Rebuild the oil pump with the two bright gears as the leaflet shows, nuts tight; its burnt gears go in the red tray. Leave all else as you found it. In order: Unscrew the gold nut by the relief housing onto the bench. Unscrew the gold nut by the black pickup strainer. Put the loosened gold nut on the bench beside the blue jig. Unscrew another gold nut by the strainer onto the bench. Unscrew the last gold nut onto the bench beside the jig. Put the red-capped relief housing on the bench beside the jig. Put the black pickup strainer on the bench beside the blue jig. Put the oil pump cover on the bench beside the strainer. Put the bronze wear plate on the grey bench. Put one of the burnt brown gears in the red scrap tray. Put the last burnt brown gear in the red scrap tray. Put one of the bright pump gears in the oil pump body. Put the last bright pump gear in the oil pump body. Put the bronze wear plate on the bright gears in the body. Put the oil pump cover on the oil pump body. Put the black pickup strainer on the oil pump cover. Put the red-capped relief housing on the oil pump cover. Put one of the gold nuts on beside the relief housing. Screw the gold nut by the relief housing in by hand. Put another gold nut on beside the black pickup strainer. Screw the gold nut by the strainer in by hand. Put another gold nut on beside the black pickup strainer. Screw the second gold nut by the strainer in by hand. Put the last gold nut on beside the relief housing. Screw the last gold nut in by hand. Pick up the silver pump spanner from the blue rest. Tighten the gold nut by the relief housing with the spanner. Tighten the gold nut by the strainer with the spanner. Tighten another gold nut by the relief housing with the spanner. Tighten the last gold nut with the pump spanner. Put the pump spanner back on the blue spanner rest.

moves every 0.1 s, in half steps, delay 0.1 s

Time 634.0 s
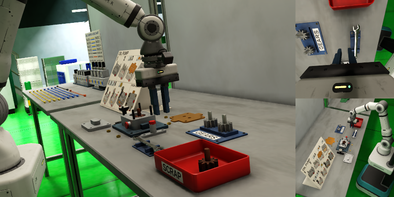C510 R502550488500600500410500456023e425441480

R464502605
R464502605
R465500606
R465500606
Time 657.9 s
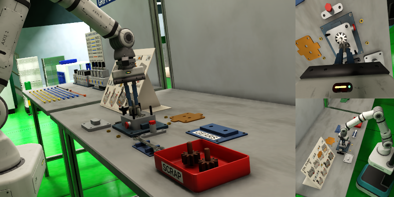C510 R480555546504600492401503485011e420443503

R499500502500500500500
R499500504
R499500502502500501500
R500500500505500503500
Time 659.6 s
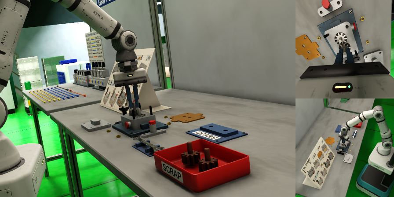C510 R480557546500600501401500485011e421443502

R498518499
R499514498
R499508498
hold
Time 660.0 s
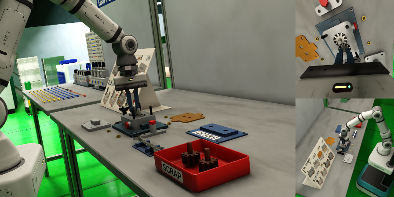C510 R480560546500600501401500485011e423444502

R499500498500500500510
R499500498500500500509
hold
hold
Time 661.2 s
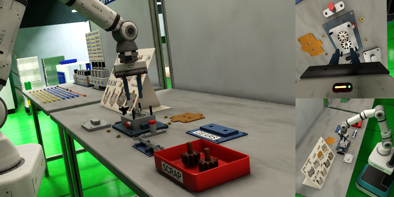C510 R484546547500600501401500483033e419442500

R556510521500488500500
R568532526500488500522
R575544528500486500500
R575546528500484500522
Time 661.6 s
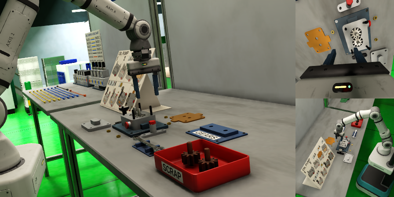C510 R497551553499600500403500474064e431449506

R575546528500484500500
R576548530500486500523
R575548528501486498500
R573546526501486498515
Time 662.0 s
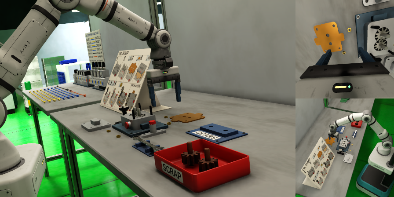C510 R514561559499600500407499463096e444462513

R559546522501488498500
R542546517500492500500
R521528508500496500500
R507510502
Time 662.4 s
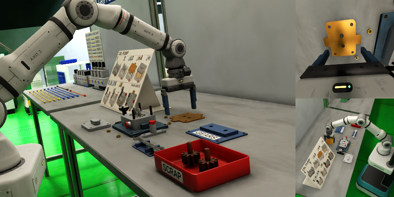C510 R523570563499600500410499457104e453473517

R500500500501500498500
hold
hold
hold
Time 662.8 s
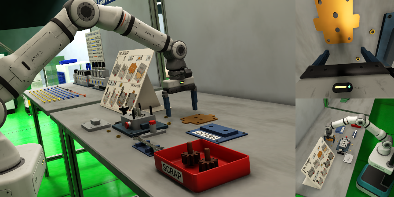C510 R523570563500600501410500457104e453473517

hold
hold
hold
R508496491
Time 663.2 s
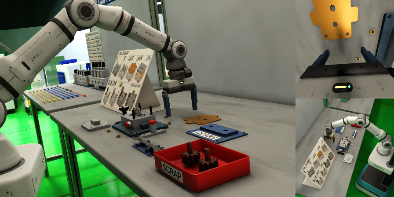C510 R523570563500600501410500457104e453473517

R518492478
R534488461
R543486450
R537498456
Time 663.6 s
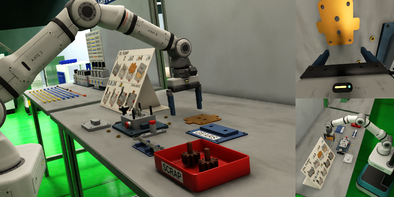C510 R530568555500600501410500457104e455474513

R523510472
R511512488
hold
R499500498
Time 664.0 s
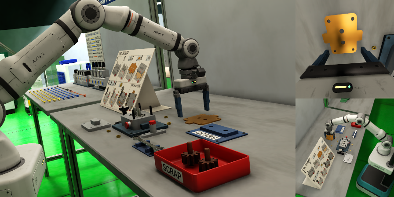C510 R533569552499600501410500457104e458476512

hold
hold
R500498500500502500500
hold
R500500500
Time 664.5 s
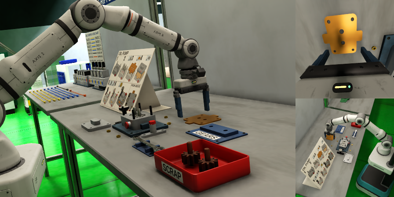C510 R533569552500600501409500458104e457475512

R501502498
R507510489
R514518483
R511518488
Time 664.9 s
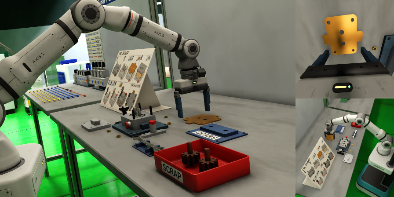C510 R534571550500600501409500458104e459477511

R505514494
hold
hold
hold
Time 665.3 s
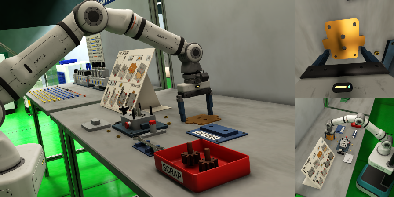C510 R535573549500600501409500458104e460478511

hold
R500500500500498500460
R500500500500498500460
R500500500500500500460
R500498500500500500460
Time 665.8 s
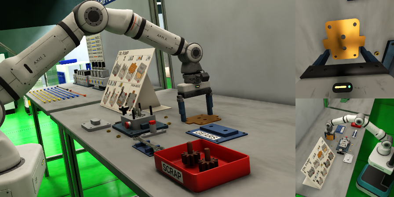C510 R535573549500600501410500457093e460478511

R500498500500500500460
R498498501500500500490
R498484501500500500490
R500460500500500500490
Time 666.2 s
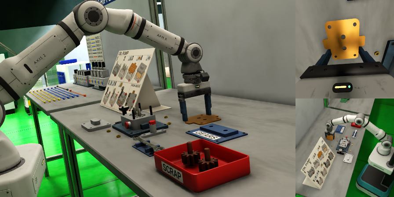C510 R535573549499600501410500457089e459477511

R496434501
R487420500
R473422500
R456434499
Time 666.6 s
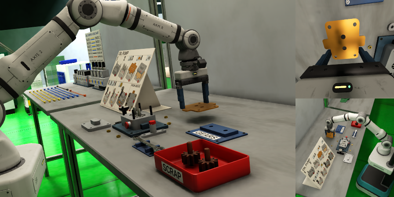C510 R532558549500600501410500457089e454470509

R437452500
R419470501
R406482499
R401486498
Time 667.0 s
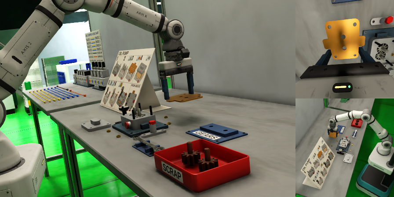C510 R516551549500600501410500457089e442457506

R399488499
R398492499
R398492499
R398490499
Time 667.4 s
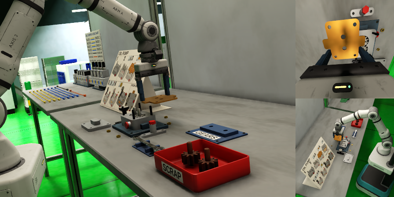C510 R494550548500600501410500457089e428447503

R412496499500498500500
R435508498
R460514499
R484508501
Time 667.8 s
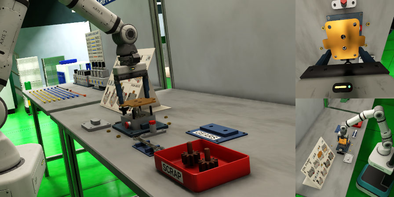C510 R480552548500600501410500457089e419442501

hold
R500498500
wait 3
R500498500
R500500500
R500502500498502499500
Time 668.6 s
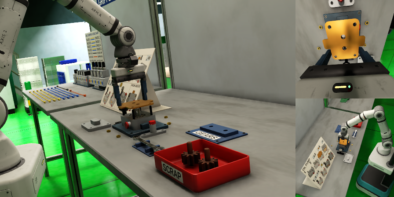C510 R479552548500600501410500457089e419442501

R500504500
R498506501
R500506500500500500500
R500504500
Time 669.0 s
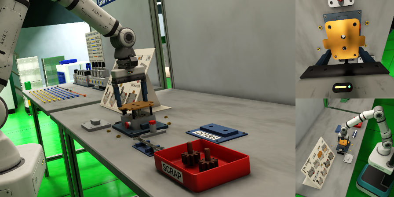C510 R479554548500600500409500458089e420443502

R499502498
R498500499
hold
R500498500
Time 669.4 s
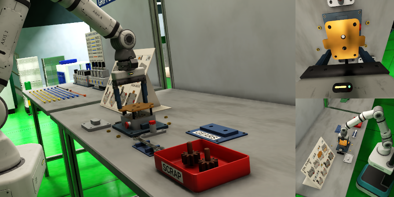C510 R479555548500600500409500458089e420443502

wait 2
R500502500
R500508500
R498516499
R498520499
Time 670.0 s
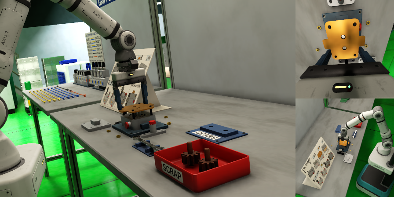C510 R479557548500600500409500458089e421443503

R500520500
R500518500
R500512500
R500506500
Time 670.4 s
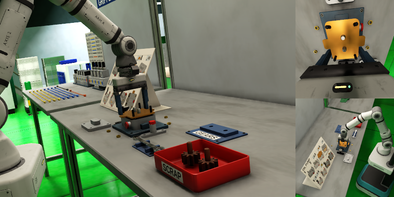C510 R479561548500600500409500458089e423445504

hold
R500502500500500500510
R499502498500500500509
hold
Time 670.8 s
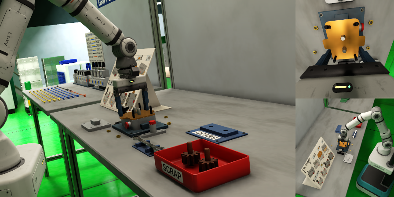C510 R479562548500600500409500458090e423445504

hold
hold
hold
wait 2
R498478501
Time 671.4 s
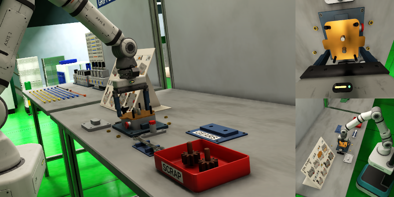C510 R479562548500600500409500458098e423445504

R499456502500500500497
R493436504
R484432509
R469448515500500500490
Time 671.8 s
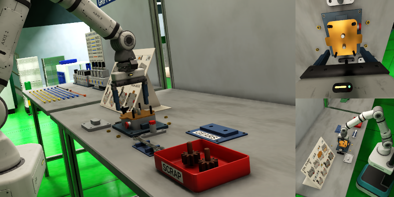C510 R478552549500600500409500458095e417441501

R453472524500500500479
R437500533
R424520539500500500482
R417534543
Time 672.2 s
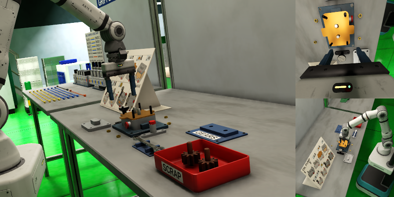C510 R467548554500600500409500458070e411439501

R413540545501500502481
R413542545
R415540544501498502488
R431542535
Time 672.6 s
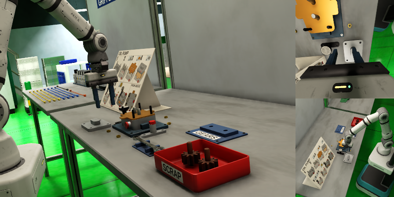C510 R449557564500600500410500457042e406440507

R453540524
R477526513
R491510505
hold
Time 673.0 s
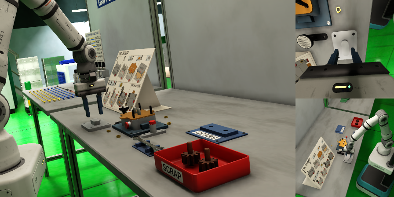C510 R440563568500600500410500457040e406441511

hold
R500500500
hold
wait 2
R500522500
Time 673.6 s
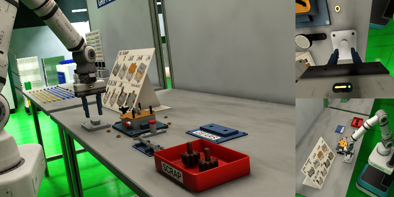C510 R440563568499600500410499457040e406441511

R499542498
R499538498
R500518500
hold
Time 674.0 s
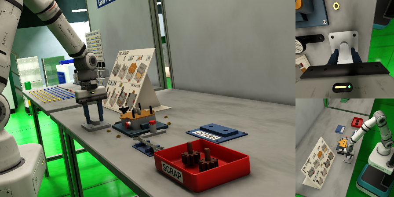C510 R440570568499600500410499457040e408443514

hold
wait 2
R500500500500500500460
hold
hold
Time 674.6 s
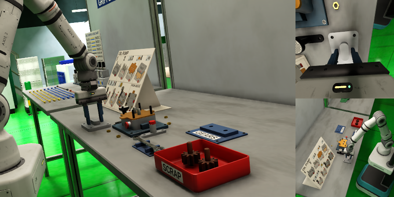C510 R440570568499600500410500457040e408444515

hold
hold
hold
R500484500
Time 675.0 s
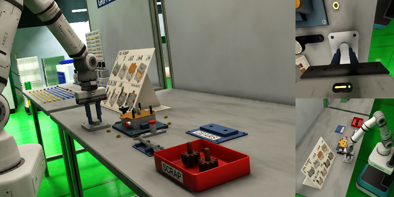C510 R440570568499600500410500457026e408444515

R500456500
R505430496
R514416492
R528422483
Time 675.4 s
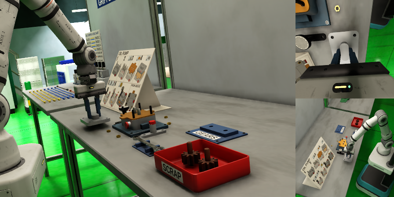C510 R440560567499600500410500457026e405440507

R544436472
R561456461
R577474450
R588486445
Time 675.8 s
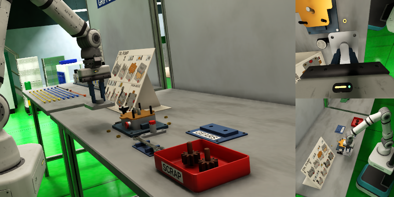C510 R451549561499600501410499457026e406438500

R591490442
R591492442
R593492441
R583498448
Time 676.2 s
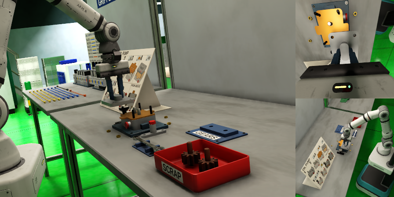C510 R470547549499600501410499457026e413439498

R561510461
R537514477
R517508489
hold
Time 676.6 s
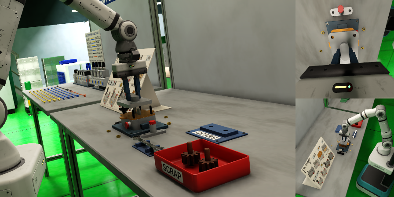C510 R482549542499600501410499457026e419441497

hold
hold
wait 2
R500500500
R500502500
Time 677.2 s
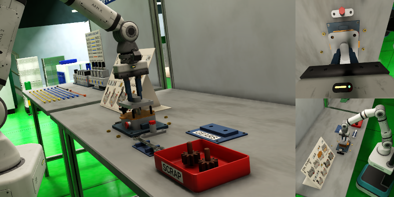C510 R482549542499600501410500457026e419441497

R498504501
R499506502
R501506502
R500506500
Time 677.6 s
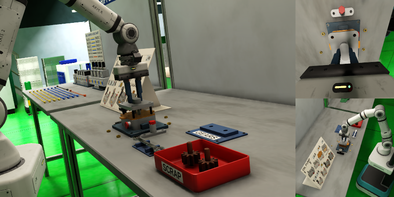C510 R482551542499600500410500457026e419441498

hold
R498500499
hold
R500498500
hold
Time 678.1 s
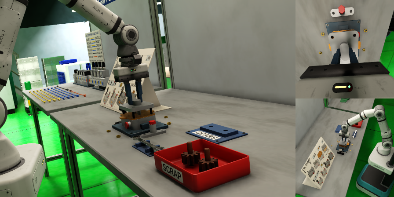C510 R482552542499600501410500457026e420441498

R500498500
R500502500
R499506498
R498512499
R498518501
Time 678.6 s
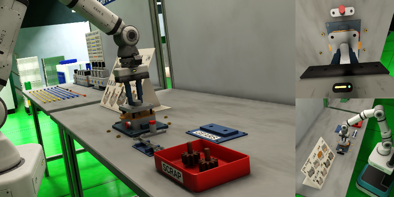C510 R482553542499600501410500457026e420442499

R500518500
R500516500
R500508500
R498504501
